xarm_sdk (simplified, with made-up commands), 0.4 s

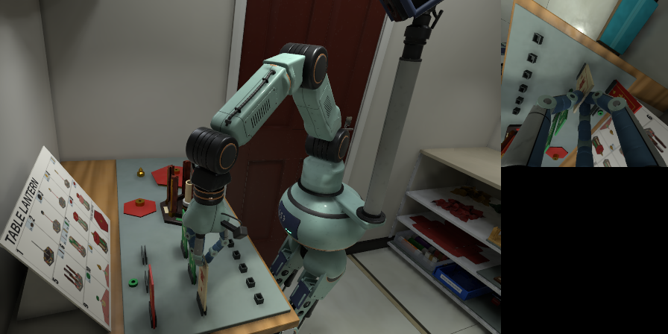R 497 307 159, 1 1 -100, 100 -1 1, 0, tips 0 -10 146, 5 4 145, -6 4 145. Base. Camera 664 823 626, -40 -82 -40, -92 38 13
arm.set_servo_cartesian([497.5, 307.4, 159.4, 179.5, -0.5, 89.3])
arm.set_gripper_position(0)
arm.move_thumb(0.0, -10.3, 145.7)
arm.move_index(4.8, 4.0, 145.3)
arm.move_middle(-6.0, 4.2, 144.7)
base.move(0.0, 0.0, 0.0)

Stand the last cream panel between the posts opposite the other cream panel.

arm.set_servo_cartesian([497.1, 293.9, 248.0, 179.5, -0.4, 89.3])
arm.set_gripper_position(69)
arm.move_thumb(0.0, 7.7, 135.5)
arm.move_index(-15.0, -9.2, 129.5)
arm.move_middle(13.8, -8.3, 129.9)
base.move(0.0, -0.2, 0.0)
